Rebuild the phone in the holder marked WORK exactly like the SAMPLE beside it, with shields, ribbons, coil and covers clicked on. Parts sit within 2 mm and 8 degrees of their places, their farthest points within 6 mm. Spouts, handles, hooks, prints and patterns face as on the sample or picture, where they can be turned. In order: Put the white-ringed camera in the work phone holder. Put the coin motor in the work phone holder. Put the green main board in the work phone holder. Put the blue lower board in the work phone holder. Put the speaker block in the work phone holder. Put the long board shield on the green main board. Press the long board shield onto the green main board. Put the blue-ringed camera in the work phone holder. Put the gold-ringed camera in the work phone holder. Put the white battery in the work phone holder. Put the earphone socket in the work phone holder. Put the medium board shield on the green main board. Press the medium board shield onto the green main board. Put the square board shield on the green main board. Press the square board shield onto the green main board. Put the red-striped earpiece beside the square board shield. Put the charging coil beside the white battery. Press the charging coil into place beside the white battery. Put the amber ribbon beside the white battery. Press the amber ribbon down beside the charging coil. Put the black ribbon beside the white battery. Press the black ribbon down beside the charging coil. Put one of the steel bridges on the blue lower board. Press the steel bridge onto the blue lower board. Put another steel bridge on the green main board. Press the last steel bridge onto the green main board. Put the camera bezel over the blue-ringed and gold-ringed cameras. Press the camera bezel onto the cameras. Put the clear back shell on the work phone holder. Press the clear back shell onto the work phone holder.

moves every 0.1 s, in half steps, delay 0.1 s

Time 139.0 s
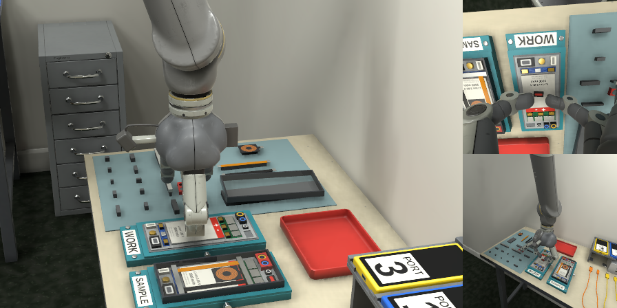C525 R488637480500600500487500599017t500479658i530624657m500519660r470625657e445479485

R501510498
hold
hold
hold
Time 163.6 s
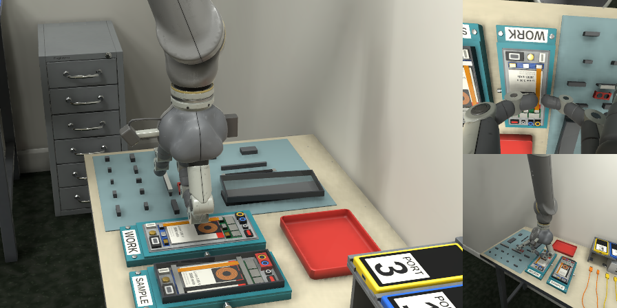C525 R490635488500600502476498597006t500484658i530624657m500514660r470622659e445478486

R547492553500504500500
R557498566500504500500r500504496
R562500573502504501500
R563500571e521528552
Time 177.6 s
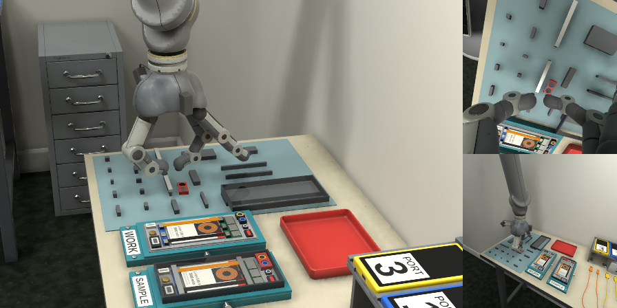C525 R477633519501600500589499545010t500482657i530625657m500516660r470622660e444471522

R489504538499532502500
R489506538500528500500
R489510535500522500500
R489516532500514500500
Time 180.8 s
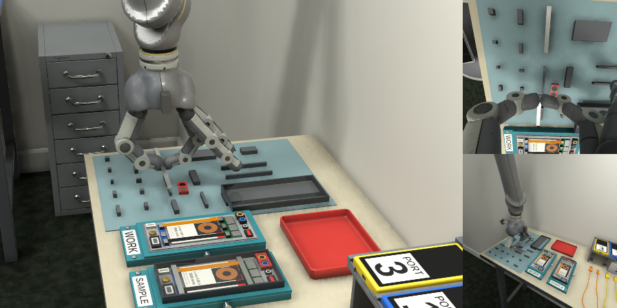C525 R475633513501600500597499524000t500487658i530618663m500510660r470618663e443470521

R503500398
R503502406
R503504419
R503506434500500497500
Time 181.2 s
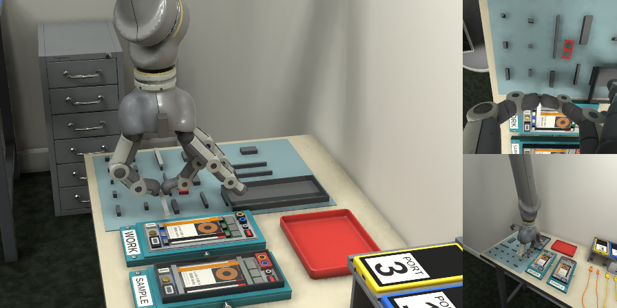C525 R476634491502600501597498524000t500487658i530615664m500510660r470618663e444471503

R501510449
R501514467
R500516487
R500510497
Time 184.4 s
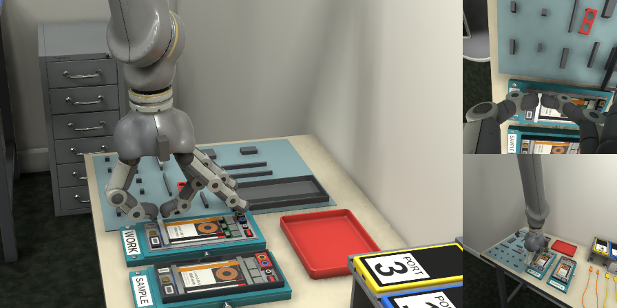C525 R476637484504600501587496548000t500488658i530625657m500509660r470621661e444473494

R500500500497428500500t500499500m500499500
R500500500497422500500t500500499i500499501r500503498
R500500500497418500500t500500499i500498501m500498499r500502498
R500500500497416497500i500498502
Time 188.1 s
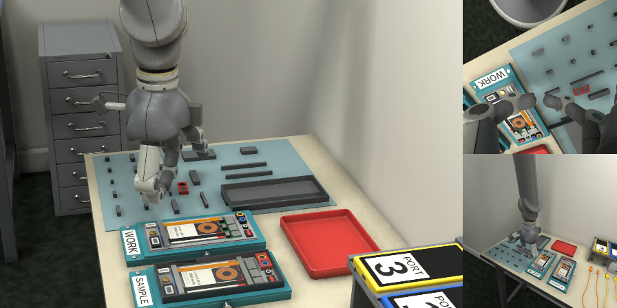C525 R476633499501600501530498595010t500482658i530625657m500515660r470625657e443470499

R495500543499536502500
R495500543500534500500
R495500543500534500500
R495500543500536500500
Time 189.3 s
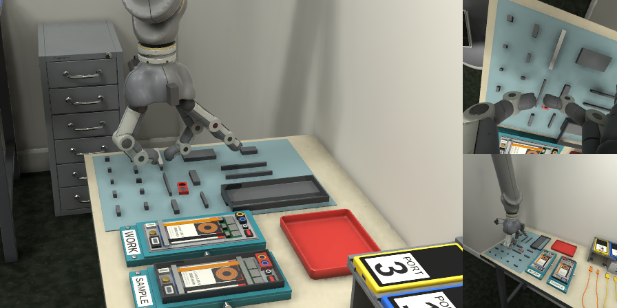C525 R473633527500600500591500542010t500482658i530625657m500515660r470625657e442470529

R496508541500530500500e493510549
R498512540501522498500
R497514534500514500500
R499518523500506500500
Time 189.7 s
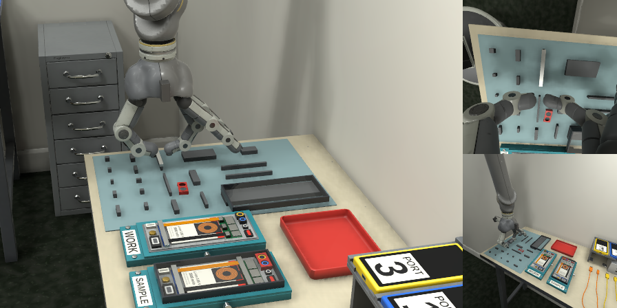C525 R472636536500600500597500524010t500482658i530625657m500515660r470625657e440473539

R499518510
R499510502
hold
hold
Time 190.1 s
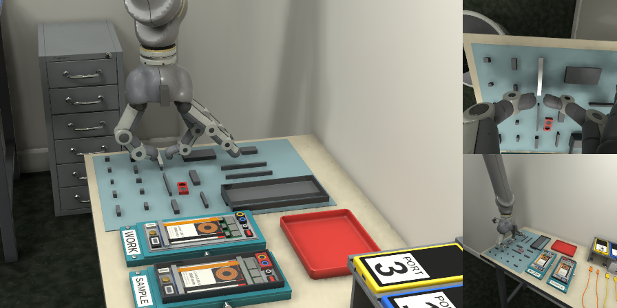C525 R472638537501600500597500524010t500482658i530625657m500515660r470625657e441475539

hold
R500506500
R500512500
R500512500
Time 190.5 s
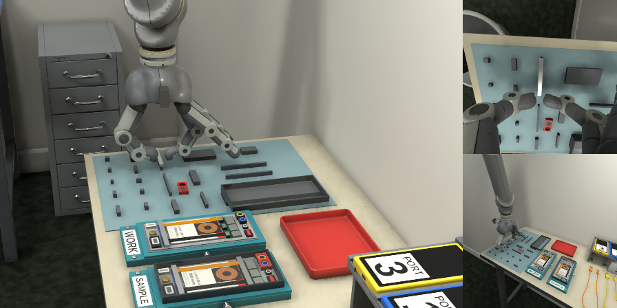C525 R472639537500600500597500524010t500482658i530625657m500515660r470625657e442476539

R501510498
hold
hold
hold
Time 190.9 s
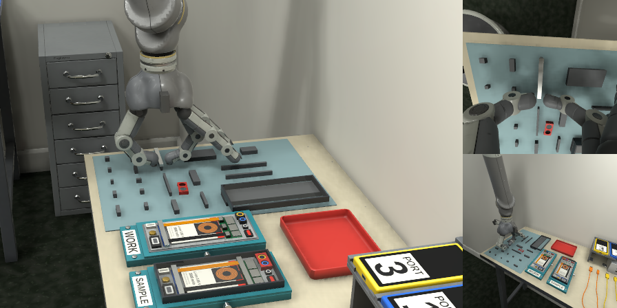C525 R472641537501600500597500524010t500482658i530625657m500515660r470625657e443477539

hold
Rt500505500m500495500
hold
Rt500505500m500495500
Rt500504500m500494500
R500494500t500504500
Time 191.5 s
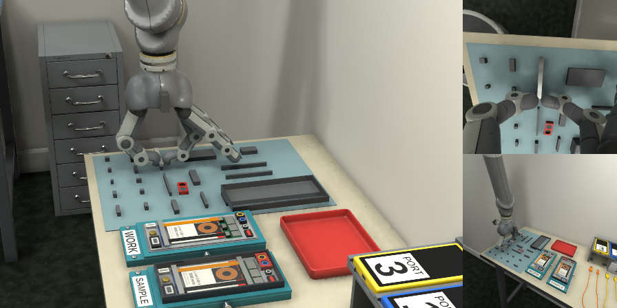C525 R472641537501600500597500524000t500487658i530625657m500510660r470625657e443477539

R500480500t500500499m500498498r500499501
R505470488i500496503m500498497r500496504
R514466468i500494505r500494505
R528472442i500494505
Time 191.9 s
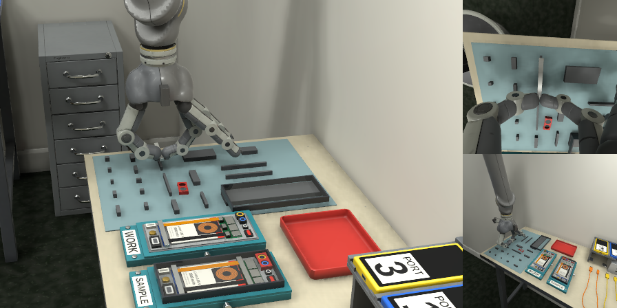C525 R473635534501600500597499524000t500486658i530621660m500509660r470622660e441472537

R539484420t500501499i500495504
R543492408m500499500r500497502
R546498402
R547500401
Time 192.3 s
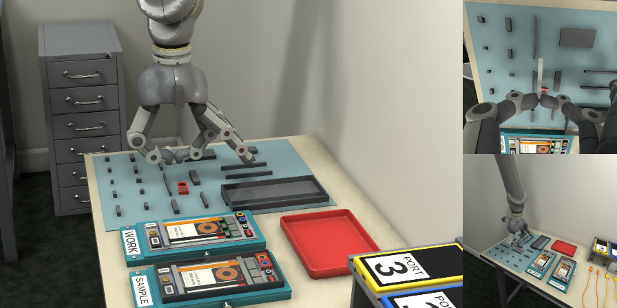C525 R483633515500600500597500524000t500486658i530617663m500509660r470617663e444473524

R547500401i500499501m500498499r500498501
R547500404
R546500405501500498500r500499501e512522445
R542500410e511524447
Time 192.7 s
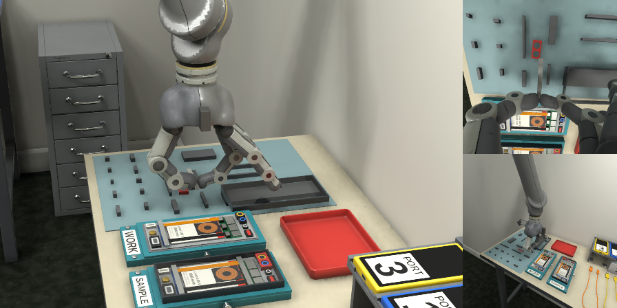C525 R492633496500600500597500524000t500486658i530616664m500509660r470615664e448477510

R540502419500502497500
R532506431
R527510447
R518514463
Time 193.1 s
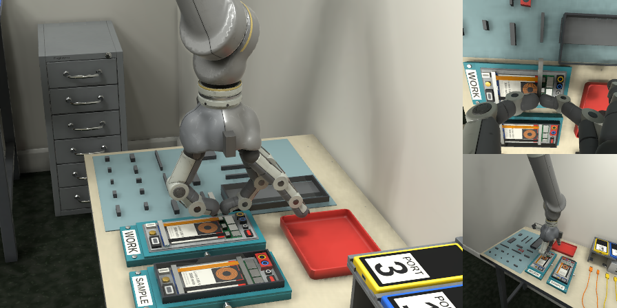C525 R500634479501600501597499524000t500486658i530616664m500509660r470615664e450483501

R510518482
R502514494
R501506498
hold
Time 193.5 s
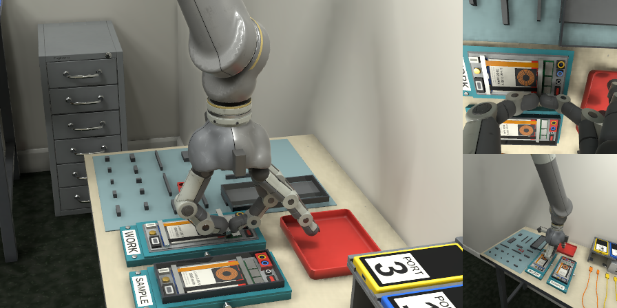C525 R502637475501600501597499524000t500486658i530616664m500509660r470615664e451486499

hold
hold
R500504503
R502508501500498500500
R500510500
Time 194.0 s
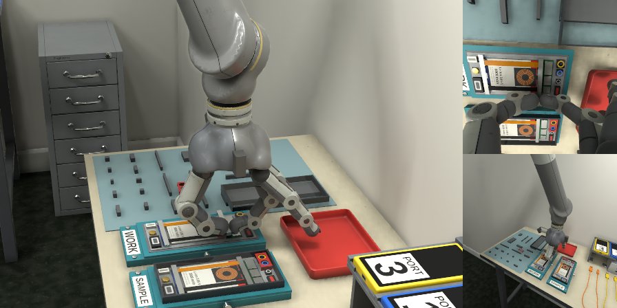C525 R502638475502600500597498524000t500486658i530616664m500509660r470615664e451487499

R500508500
hold
hold
R500500500m500499499
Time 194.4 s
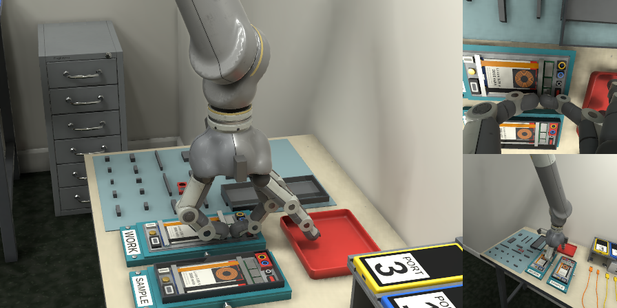C525 R502639475501600500597498525000t500486658i530616664m500509660r470615664e451488499

Rm500499500
Rt500499500m500501500
Rt500497500m500502500
Rt500496500m500503500
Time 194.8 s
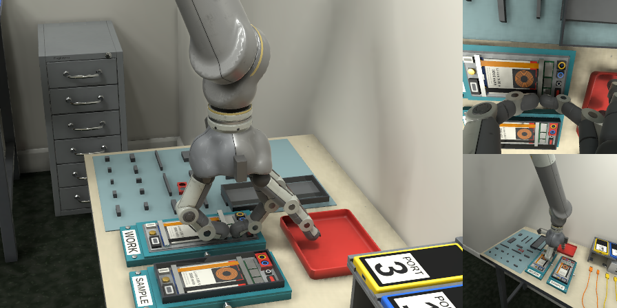C525 R502639475502600500597498524001t500485658i530616664m500510660r470615664e451488498

Rt500498500i500504497m500504500r500504497
Ri500506495r500507495
Ri500507494r500507494
R500498500r500505496
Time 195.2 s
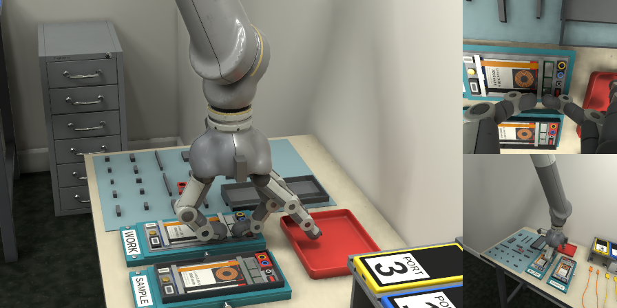C525 R502639475502600500597498524007t500483658i530621660m500514660r470622659e451488498

R500492500i500503497r500502498
R500488500r500505496
R500492500i500501499r500503497
hold
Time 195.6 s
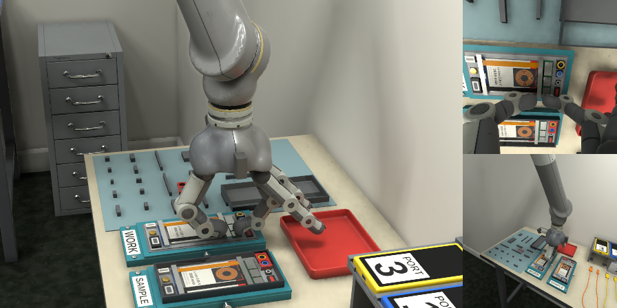C525 R502637475502600500597498524007t500483658i530624657m500514660r470624658e451486499

R500500500
hold
R500500500500496500500t500504500m500496500
R500500500498476499500t500505500m500495500
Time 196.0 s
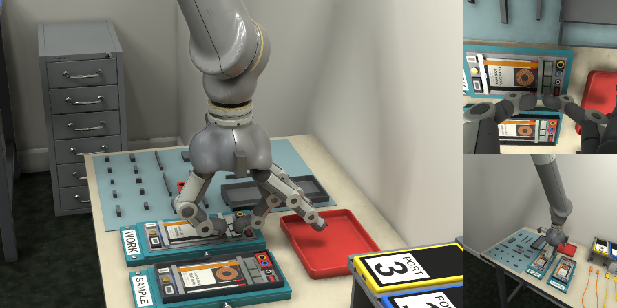C525 R502637475501600500597498526006t500484658i530624657m500513660r470625657e451486499

R500500500498452499500m500495500
R500498500500436500500t500504500m500495500
R500498497500428500500t500504500
R500500500498422499500t500500499i500499501m500498499r500499501
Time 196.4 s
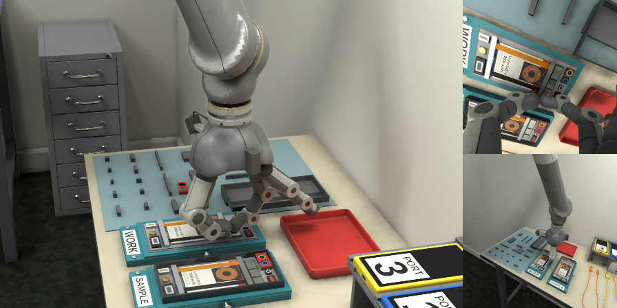C525 R502637475502600501570498571000t500489658i530624657m500509661r470625657e450485493

R500500500498418499500t500500499i500498502m500498498r500497502
R500500500497414500500t500500499i500497503r500497503
R500500500499416502500m500498499r500497502
R498500509502440501500t500501500i500498502r500498502
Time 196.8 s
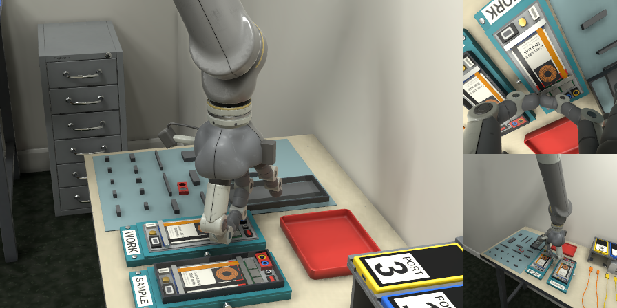C525 R502637475501600500520500598000t500488658i530622659m500508660r470622659e448485486

R496500515503466500500
R495500519504476498500i500499501
R495500519506474500500e496498492
R493500518506472502500e499504492
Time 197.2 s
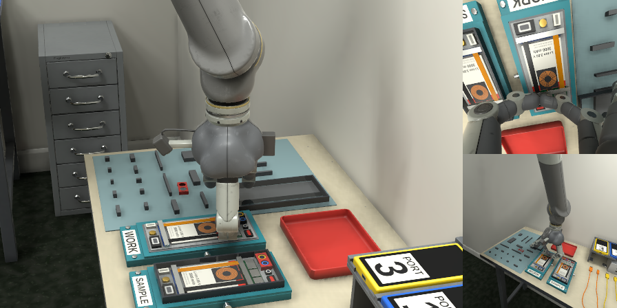C525 R501637479501600503496497600000t500488658i530621660m500508660r470621660e447485483

R495502519505472504500e498504490
R496504517503476503500
R497504513504482501500
R498508506503490500500
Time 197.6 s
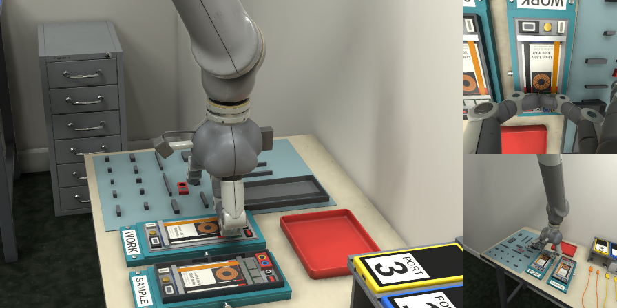C525 R500638482499600507476493597000t500488658i530621661m500508660r470621660e447486481

R497514500
R499518502
R497524503
R497528503
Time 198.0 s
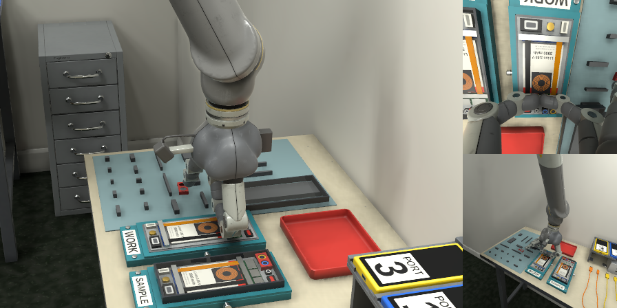C525 R500639482500600506476494597000t500489656i530621661m500509659r470621660e447487480

R499532504
R499532504
hold
hold
R498514506t500498503m500498502
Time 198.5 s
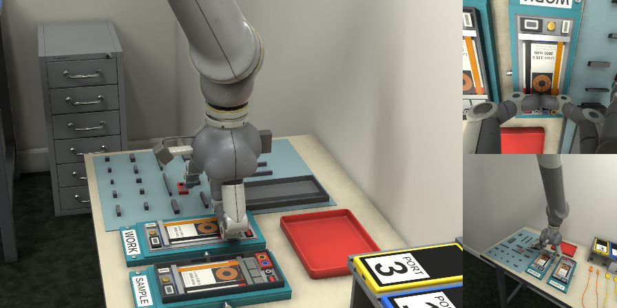C525 R500639482500600506476494597000t500489655i530621661m500510658r470621660e447488480

R498500506t500492503i500502498m500506502r500502499
R497488503t500485503i500504497m500515502r500503497
R496476505t500484504i500504496m500517501r500503497
R490474518500502500500t500488501r500503497
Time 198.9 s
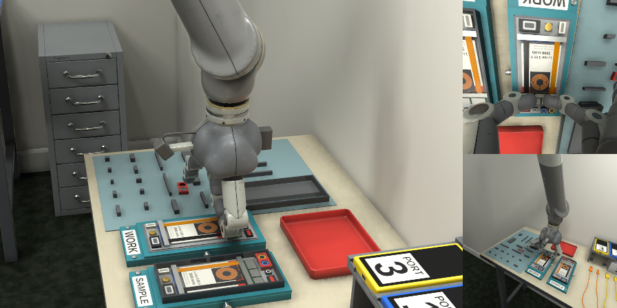C525 R499636483499600507476493597024t500475659i530624658m500523660r470621661e446485481

R483482535497504500500
R474492559497504500500
R465494575497504500500t500499500r500505496
R458498585497504500500
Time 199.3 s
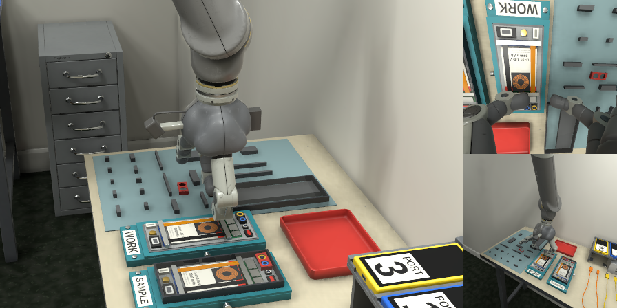C525 R493634497499600505479495598032t500471658i530625657m500526660r470624658e446479489

R455500590497506500500r500502498
R459504586497506500500
R464508574497504500500
R471518556
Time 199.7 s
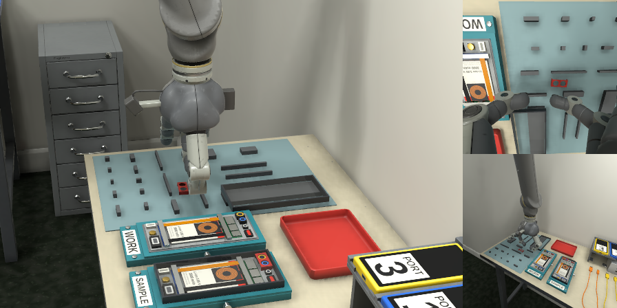C525 R485635513500600503483497598032t500471658i530625657m500526660r470624657e446475505

R479524540500502500500
R489524522500502500500
R496520507
R502512501
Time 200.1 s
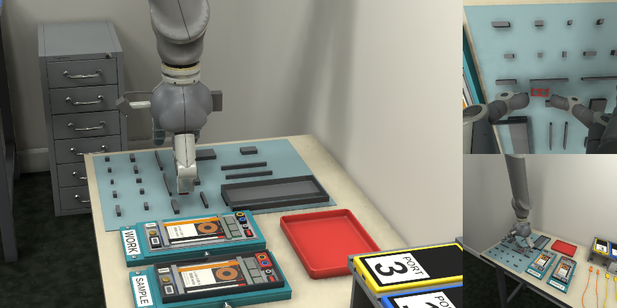C525 R482639519500600502484498599032t500471658i530625657m500526660r470624657e448478510

hold
hold
R497500500
hold
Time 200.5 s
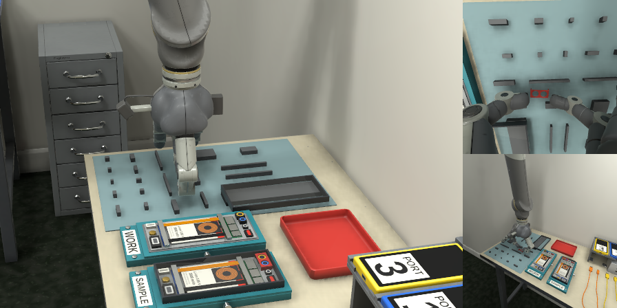C525 R482640519500600503484497599032t500471658i530625657m500526660r470624657e448478510

R500506500
R500512500
R500512500
R500510500
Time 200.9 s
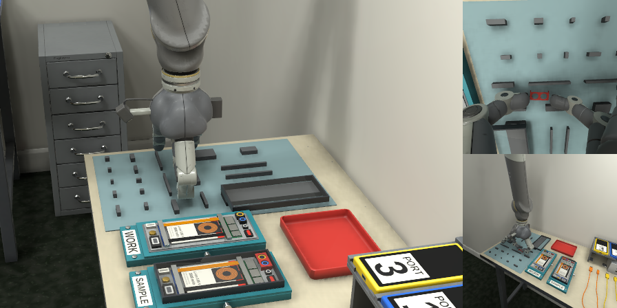C525 R482642519500600503484497599032t500471658i530625657m500526660r470624657e449480510

hold
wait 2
Rt500504500m500496500
Rt500505500m500495500
Rt500505500m500495500
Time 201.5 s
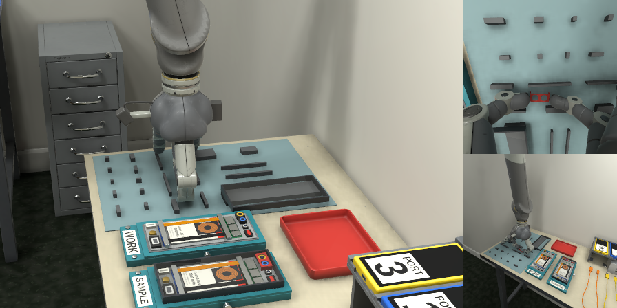C525 R482643519500600503484497599028t500473658i530625657m500524660r470624657e449481510

Rt500504500m500495500
Rt500499499i500498502m500498499r500499501
Ri500496503r500496504
R500500500i500496504m500498498r500495505
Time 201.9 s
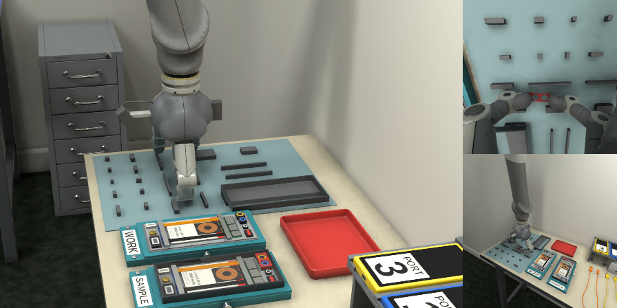C525 R482643519500600503484497599025t500474658i530623658m500522660r470623658e449481510

R500488500t500502499i500495504m500497499
R501476498i500496504r500498501
R509464489i500495504m500498500
R521460476r500502498
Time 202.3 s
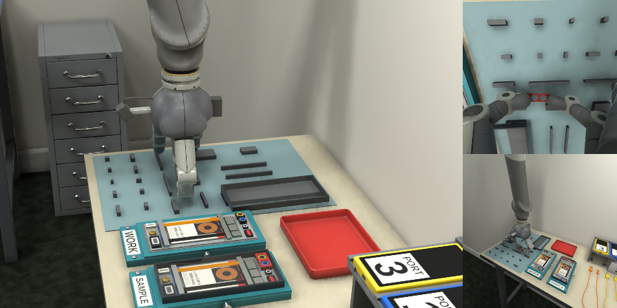C525 R482639518500600503484497599025t500474658i530619662m500522660r470617664e447477509

R537470453500498500500i500498501
R551484433499496502500i500499500m500497499e501506459
R559494424499496502500e506520455
R560498425500496500500e507526451
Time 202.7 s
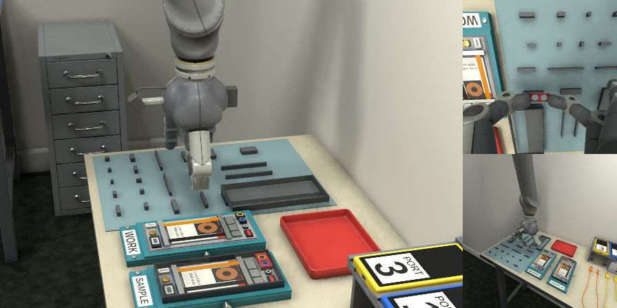C525 R492633507500600502482498598025t500474658i530615664m500522661r470615665e447477500

R554500433500496500500
R546504442498496499500
R539508454498496499500
R528510466498494499500
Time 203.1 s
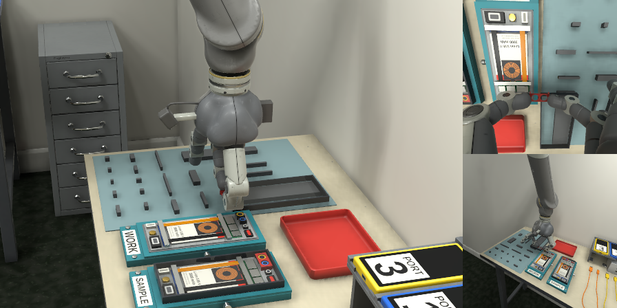C525 R504634492499600502478498598025t500474658i530615664m500522661r470615665e449483492

R517514477
R506516490
hold
R502502501
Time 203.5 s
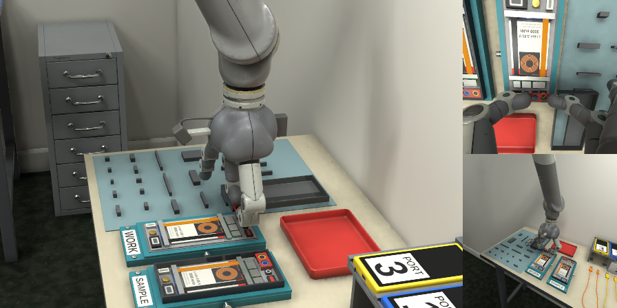C525 R506637489500600502476498597025t500474658i530615664m500522661r470615665e450487490

R500500500500498500500
hold
hold
R500506500500504500500
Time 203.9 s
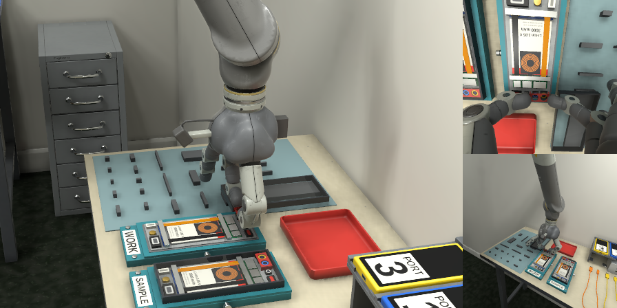C525 R506637489500600502476498597025t500474658i530615664m500522661r470615665e450487490

R500510500
R500508500500502500500
hold
hold
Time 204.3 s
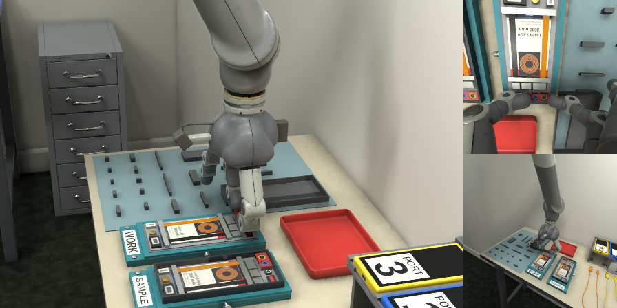C525 R506638489499600502478498597025t500474658i530615664m500522661r470615665e450488490

Rt500501500r500504497
Rm500499500r500501499
Rt500499500m500501500r500499500
Rt500498500m500503500r500499501
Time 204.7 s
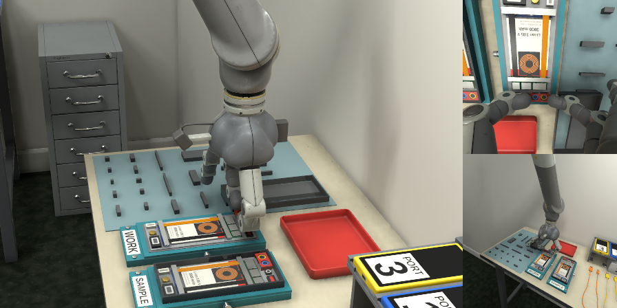C525 R506638489500600502478498597025t500474658i530615664m500522661r470615665e450488490

Rt500497500
Rt500499500i500502499m500503500r500502499
Ri500505496r500504496
R499494502i500507495r500506495
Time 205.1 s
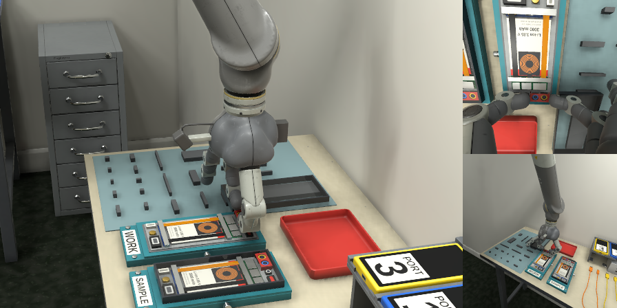C525 R506638489500600502478498597030t500472658i530617663m500526661r470617664e450488490

R499488502i500506495m500500499r500507494
R502490501i500504497
Ri500502498r500502498
R500500500r500502498
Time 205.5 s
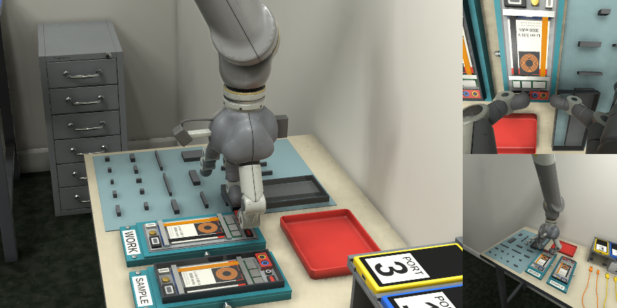C525 R506637489500600502478498597030t500472658i530623658m500526660r470622659e450487490

Ri500501499r500503497
Rt500504500m500496500r500503497
R500502500503500500500t500505500m500495500
R500504500504498501500
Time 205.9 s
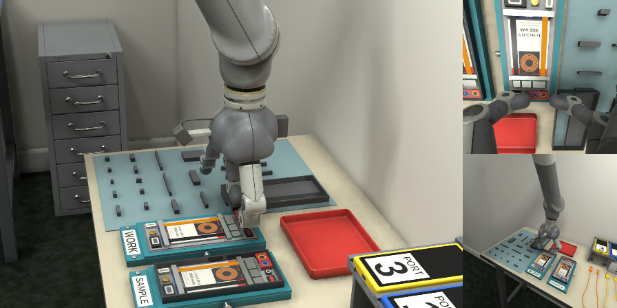C525 R506637489500600502477498597025t500475658i530625657m500523660r470622660e449487489

R500504497504498501500t500504500m500495500
R501504498504498501500m500495500
R500508500t500503500m500495500
R500514500t500503499m500495500
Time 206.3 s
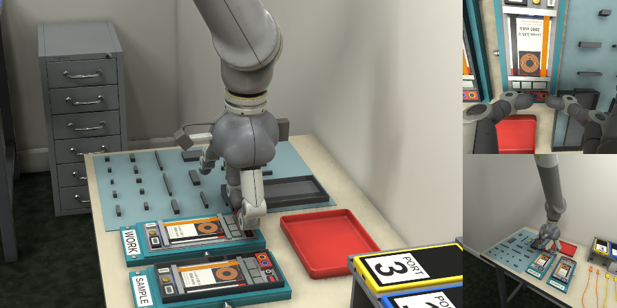C525 R507638488499600505476495597014t500479657i530625657m500516660r470621660e449489487

R499518502t500503500m500495500
R499524502
R499530502t500502502m500496501
R497534503t500502502
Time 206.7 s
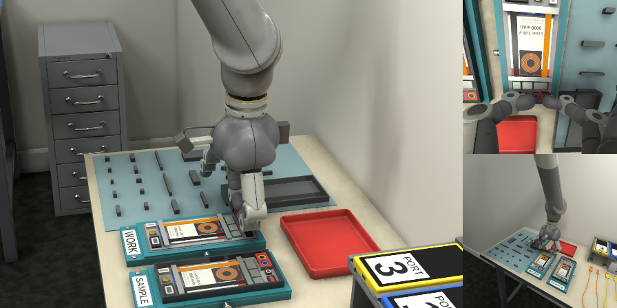C525 R507639488499600505476495597008t500482655i530625657m500513658r470621660e450490486

Rm500502502
Rt500496503
Ri500498502r500502498
Rt500496504i500497503
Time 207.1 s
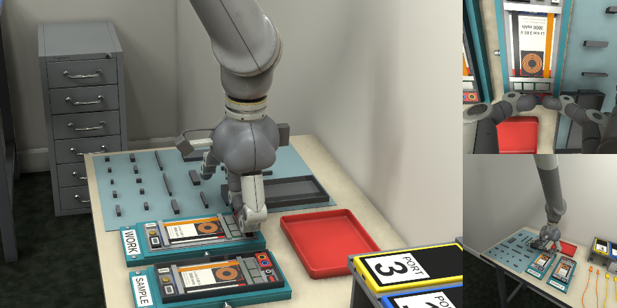C525 R507639488500600505476495597008t500482653i530624657m500513656r470621661e450490487

R498526506r500503497
R496512505t500491511i500499501m500510510r500504496
R496498505t500477519i500501499m500527518r500505496
R496488505t500464521i500502498m500536519r500503497
